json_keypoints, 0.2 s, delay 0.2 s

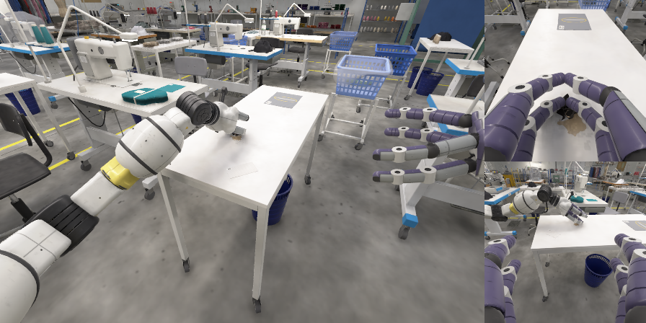R 695 -317 974, 44 85 -30, 89 -45 4, 202, tips 29 -117 235, 29 116 235, -29 116 235, -29 -116 235. L 1085 125 810, 78 -33 -53, -38 -92 0, 0, tips 29 8 235, 29 -10 236, -29 -11 236, -29 14 235. Camera 172 9 1265, 80 8 -59, 10 -99 0
{"right": {"points": [642.1, -418.9, 1009.8, 596.3, -267.5, 969.0, 794.0, -367.3, 978.9], "thumb": [29.5, -116.6, 234.6], "index": [29.5, 116.4, 234.7], "middle": [-29.5, 116.4, 234.7], "ring": [-29.5, -116.4, 234.7]}, "left": {"points": [990.6, 163.9, 873.7, 1080.8, 115.6, 810.3, 1088.5, 134.0, 810.3], "thumb": [29.5, 8.0, 235.3], "index": [29.5, -10.3, 236.3], "middle": [-29.5, -11.5, 235.6], "ring": [-29.5, 13.8, 235.4]}}

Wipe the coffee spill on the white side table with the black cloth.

{"right": {"points": [642.1, -418.9, 1009.8, 596.4, -267.4, 969.0, 794.0, -367.3, 979.0]}, "left": {"points": [981.1, 184.9, 871.2, 1071.7, 136.7, 808.2, 1079.3, 155.2, 808.2], "thumb": [29.5, -22.5, 219.0], "index": [29.5, 35.2, 209.6], "middle": [-29.5, 32.1, 211.0], "ring": [-29.5, -30.0, 211.8]}}
